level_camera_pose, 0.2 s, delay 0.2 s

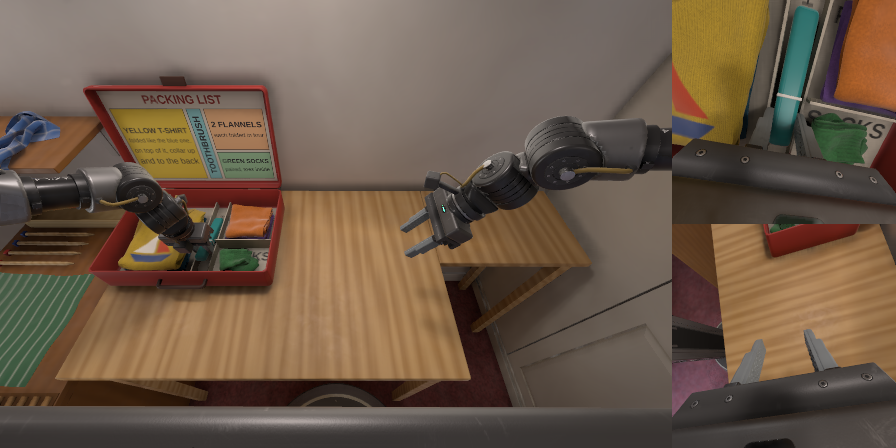R 158 471 326, -58 82 1, 1 0 100, 55. L -381 644 414, 0 98 18, 100 0 -1, 29. Base. Head 0 52. Camera 691, 0 79 62, 100 0 0
R540618332442582501501500600055 L405661354500598518600500499029 B500500500 E500500

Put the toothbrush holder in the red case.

R539618332442582500501500600055 L405661353500599517600500499019
